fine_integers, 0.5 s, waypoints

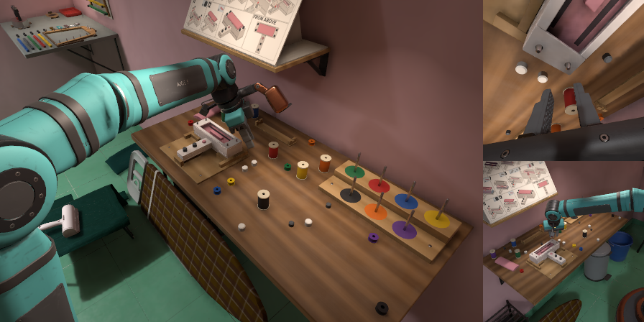R 716 207 66, 27 -25 -93, 67 74 0, 29. Camera 214 -334 588, 51 59 -63, 74 -67 -3
71596,20707,6560,10024,25943,-1947,2868

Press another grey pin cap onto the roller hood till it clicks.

75612,27217,4811,9601,24676,-2625,2868
